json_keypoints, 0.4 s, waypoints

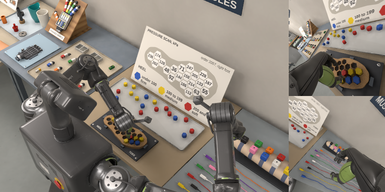R 423 -332 360, -18 3 -98, 98 -2 -18, 38, tips 15 21 124, 24 73 125, 6 73 125, -10 40 66, -21 39 59. L 376 127 58, -1 0 -100, -60 -80 0, 19, tips 15 -23 124, 15 -72 126, 7 -43 74, -10 -40 66, -21 -39 60. Base. Camera -285 -708 1373, 48 51 -71, 70 -71 -4
{"right": {"points": [444.7, -336.1, 477.9, 394.5, -331.8, 365.2, 451.2, -333.0, 354.7], "thumb": [15.0, 20.7, 124.1], "index": [23.7, 73.3, 125.2], "middle": [6.3, 73.4, 125.4], "ring": [-9.6, 40.0, 65.6], "little": [-21.2, 38.8, 59.3]}, "left": {"points": [377.5, 126.4, 178.1, 364.8, 111.1, 58.1, 388.2, 142.6, 58.1], "thumb": [15.0, -23.3, 123.9], "index": [15.2, -71.8, 125.9], "middle": [6.6, -43.1, 74.3], "ring": [-9.7, -40.0, 66.0], "little": [-21.5, -39.2, 59.6]}, "base": [0.0, 0.0, 0.000]}

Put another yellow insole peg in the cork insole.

{"right": {"points": [445.3, -336.1, 477.0, 395.1, -331.9, 364.4, 451.7, -333.1, 353.8], "thumb": [15.0, 20.8, 124.1], "index": [23.5, 73.9, 125.0], "middle": [6.2, 73.5, 125.1], "ring": [-9.6, 40.3, 65.3], "little": [-21.0, 38.9, 59.0]}, "left": {"points": [507.3, 222.2, 177.3, 489.8, 212.1, 57.4, 523.1, 232.5, 57.2], "thumb": [14.9, -23.4, 123.9], "index": [15.2, -71.2, 125.9], "middle": [6.6, -43.1, 74.4], "ring": [-9.8, -40.2, 65.7], "little": [-21.0, -39.2, 59.3]}, "base": [-0.1, 0.0, 0.000]}
